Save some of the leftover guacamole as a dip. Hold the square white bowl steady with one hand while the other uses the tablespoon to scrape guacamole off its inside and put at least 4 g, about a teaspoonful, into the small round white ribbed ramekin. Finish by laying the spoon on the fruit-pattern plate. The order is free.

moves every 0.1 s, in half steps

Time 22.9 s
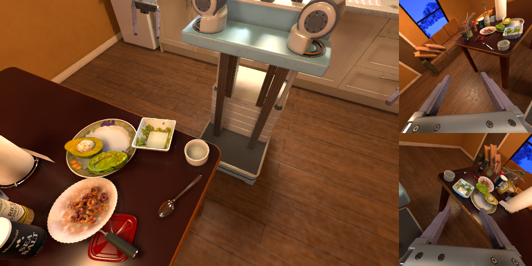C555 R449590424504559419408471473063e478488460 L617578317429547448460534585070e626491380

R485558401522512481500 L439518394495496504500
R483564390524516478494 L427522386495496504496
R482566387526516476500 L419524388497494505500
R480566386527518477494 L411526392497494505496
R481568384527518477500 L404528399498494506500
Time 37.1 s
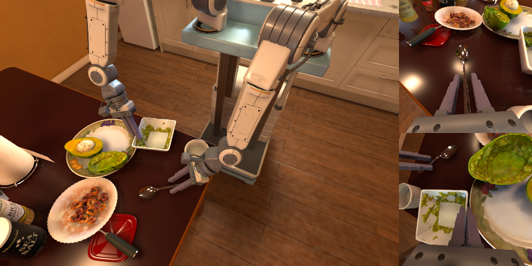C555 R441646345526589463406532512004e453527394 L475654302429568484477498597027e542546340

hold
L500500500
hold
hold
hold
L500500500500500500492
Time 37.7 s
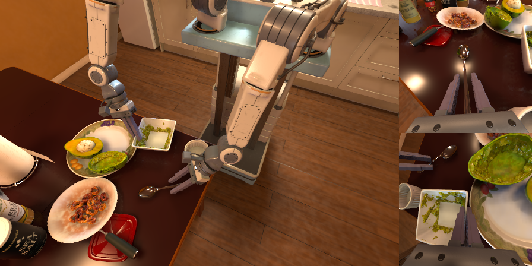C555 R441646345526589463406532512004e453527394 L475654302429568482475500597027e542546341

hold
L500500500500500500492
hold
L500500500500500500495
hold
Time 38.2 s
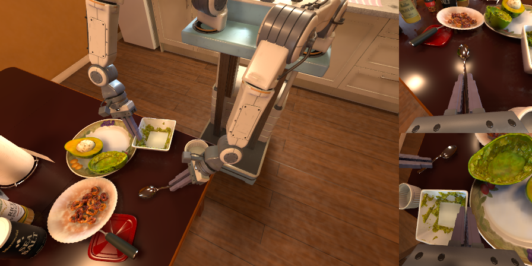C555 R441646345526589463406532512004e453527394 L475654302429568482475500597008e542546341

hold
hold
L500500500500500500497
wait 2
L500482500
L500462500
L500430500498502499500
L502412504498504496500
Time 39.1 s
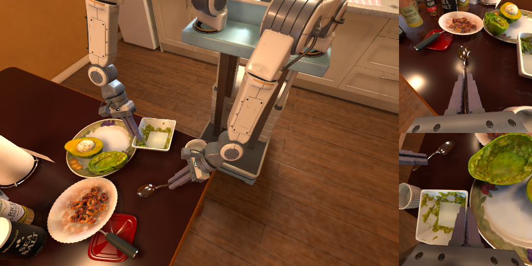C555 R441646345526589463406532512004e453527394 L475647302429568482476500597009e543541342

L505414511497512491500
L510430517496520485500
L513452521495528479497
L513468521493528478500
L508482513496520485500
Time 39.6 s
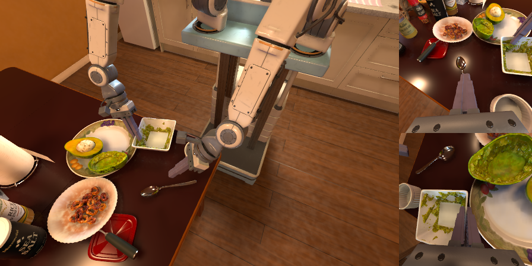C555 R441646345526589463406532512004e453527394 L477635306435575490491506599000e546528346

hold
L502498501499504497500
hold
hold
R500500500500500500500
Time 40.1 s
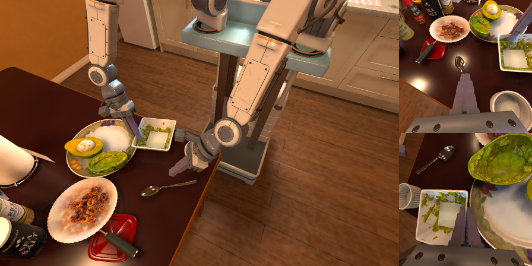C555 R441646345526589463406532512004e453527394 L477634306436577491494507600000e546527346

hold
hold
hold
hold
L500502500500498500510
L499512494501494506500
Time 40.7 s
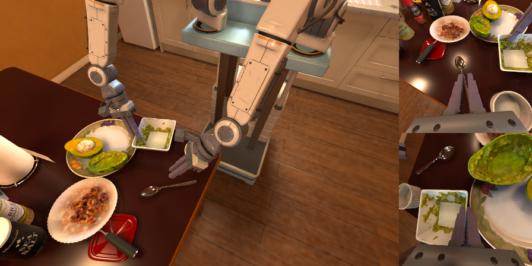C555 R441646345526589463406533512004e453527394 L477634306436576491494507600010e546527346

L498526492503486509510
L497542483506478516500
L497556479508472520500
L499566480505476518500
L501570484504482512500
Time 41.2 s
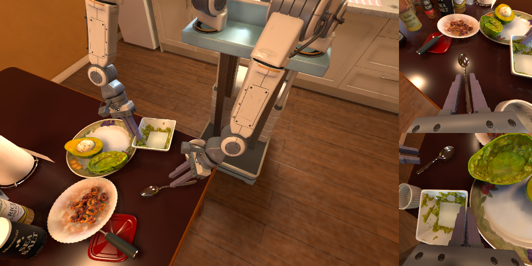C555 R441646345526589463406533512004e453527394 L477644303430570484479501598020e545535343

L501562491
L499552494
L499538497499498502500
L499524497
L501514496
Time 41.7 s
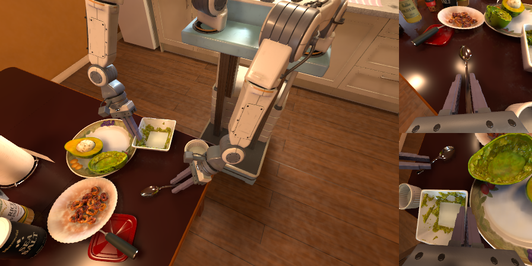C555 R441646345526589463406533512004e453527394 L477653302429568482475500597020e543545340

L503506492
L503502492
L502500494
hold
L501500498
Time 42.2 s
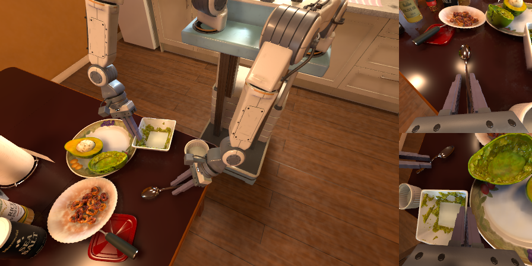C555 R441646345526589463406533512004e453527394 L477654300429568482476500597020e543546340

hold
hold
hold
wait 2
L499500504
L499500509
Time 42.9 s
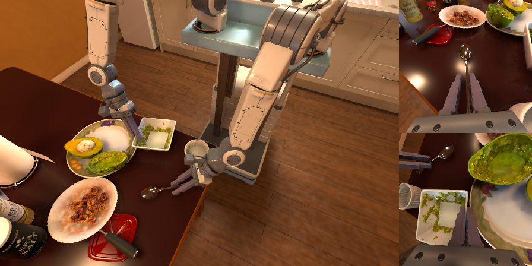C555 R441646345526589463406533512004e453527394 L477654301429568482475500597020e544546340

L499498509
L498498506
hold
hold
L500500500500500500480
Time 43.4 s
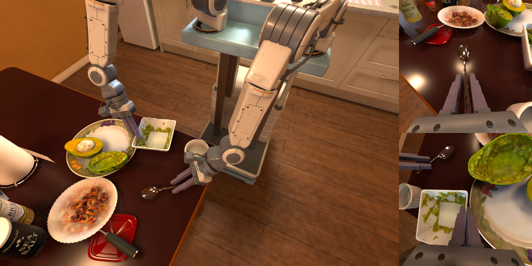C555 R441646345526589463406533512004e453527394 L477654302429568482475500597020e543545340

hold
hold
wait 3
L500484500
L502462501
L502430501500502500500
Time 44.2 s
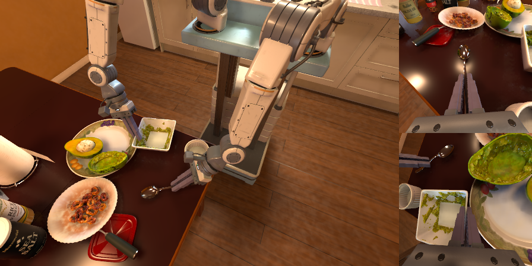C555 R441646345526589463406533512004e453527394 L477652302429568482475500597007e543544340

L502410504499506497500
L504414508498512492500
L509430516496520485500
L512452522495528479500
L511466527492532476500
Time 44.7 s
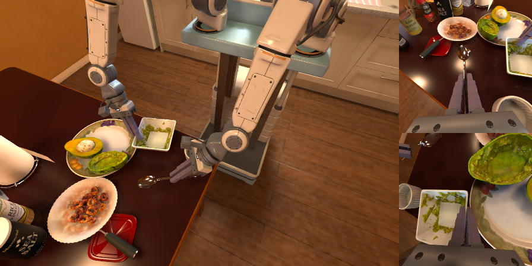C555 R441646345526589463406533512004e453527394 L478637304432573487485504599007e546529344

L508472527491536474500
L508474527490536472500
L505474528490538472500
L504476529490538472500
L500476529490538472500
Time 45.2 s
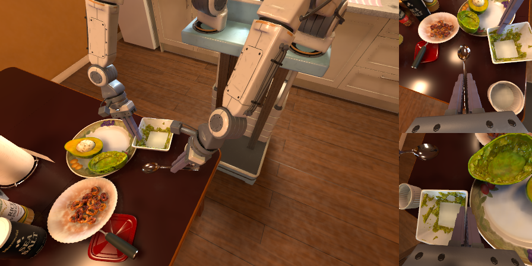C555 R441646345526589463406533512004e453527394 L479631310446584498513510599007e546523349

L499476531490536472500
L496476531492536473500
L493476532492536473500
L492478533490538472500
L490478537490538472500
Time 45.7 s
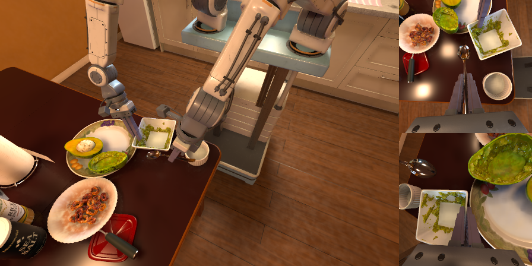C555 R441646345526589463406533512004e453527394 L478626316463593505540511591007e542521354

L486478539489538473500
L483478539491536474500
L482478541492536473500
L481480543490536472500
L478480543490536472500
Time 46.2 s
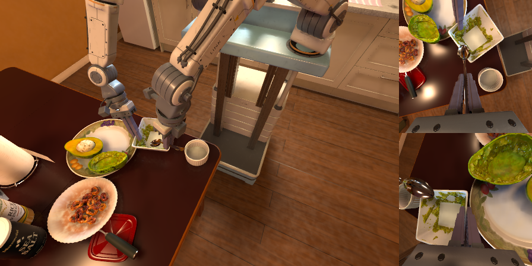C555 R441646345526589463406533512004e453527394 L475622325484599505564507576007e536522360

L478482543491534474500
L481484535493528478500
L485490529496522485500
hold
L496498509498506496500
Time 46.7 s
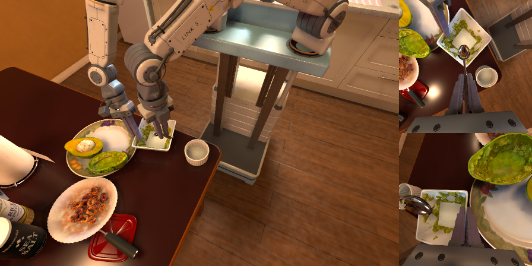C555 R441646345526589463406533512004e453527394 L471619331498600502578500562007e530526365

hold
hold
hold
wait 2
L500514500498500499500
L501528498497500498500
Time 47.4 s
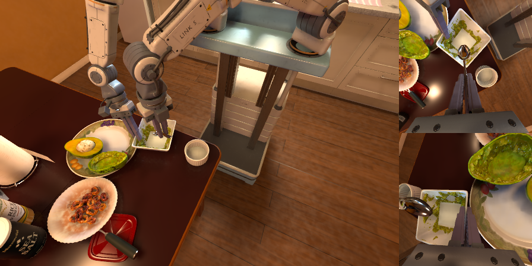C555 R441646345526589463406533512004e453527394 L471619332499600501579500562007e529526366

L501548498496500495500
L501558498493500496500
L501562498493500496500
L500558500497500498500
L497546505503500502500
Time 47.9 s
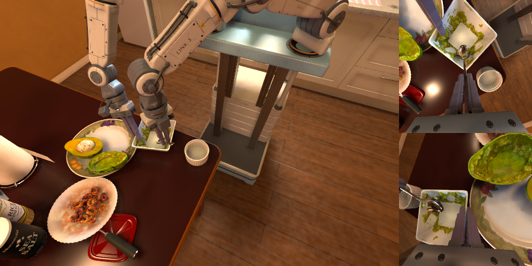C555 R441646345526589463406533512004e453527394 L471630332502600497579500562007e526532366

L491532511511500509500
L488522514515500513500
L487518515517500514500
L488516518517500514500
L487516520517500514500
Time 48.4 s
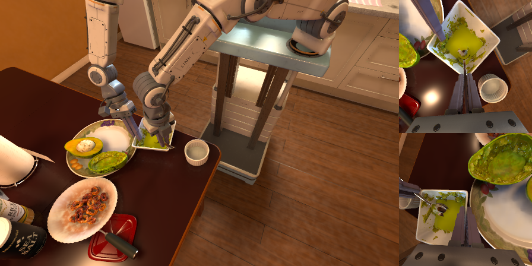C555 R441646345526589463406533512004e453527394 L469636334495600507579500562007e526535363

L487514520517500514500
L485516519519500515500
L485516519519500515500
L482516519520500516500
L484514520519500515500
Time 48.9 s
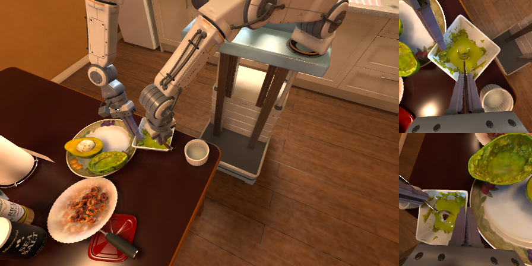C555 R441646345526589463406533512004e453527394 L466639338485597519579500562007e527538360

L485512519519500515500
L485508519517500514500
L486504517517500514500
L487500515517500514500
L491496511519498515500
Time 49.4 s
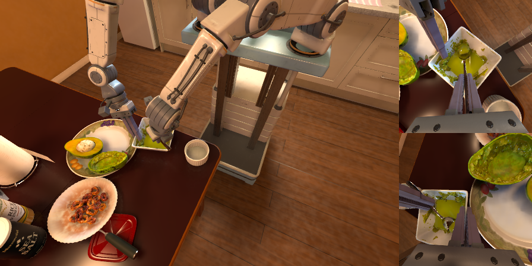C555 R441646345526589463406533512004e453527394 L463641342476592531579500562007e528541358

L494490508520498516500
L496484507519500515500
L498474503517500514500
L500462500512500511500
L502458497510500507500
